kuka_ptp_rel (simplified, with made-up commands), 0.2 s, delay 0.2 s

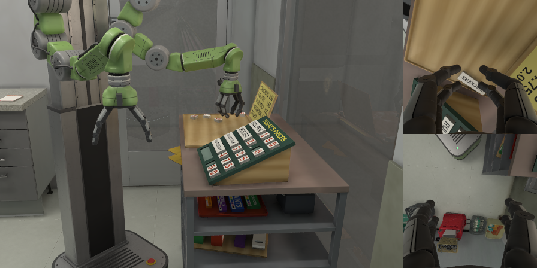R joints 4 -15 75 53 120 148 63, 494 -229 210, 0 0 -100, 61 80 0, 126, tips 18 -74 147, 18 74 147, -18 74 147, -18 -74 147. L joints 42 -35 77 57 137 124 -11, 343 432 119, 0 -1 -100, 27 96 -1, 33, tips 18 25 147, 18 -25 146, -18 -25 147, -18 24 146. Torso joints 848. Base. Camera 1356 -819 565, -65 69 -32, 73 69 1

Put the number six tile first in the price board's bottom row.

L: PTP_REL {A1 7.40, A2 2.98, A3 -2.02, A4 -2.30, A5 1.30, A6 -1.91, A7 -3.90}
L: GRIP(33.7)
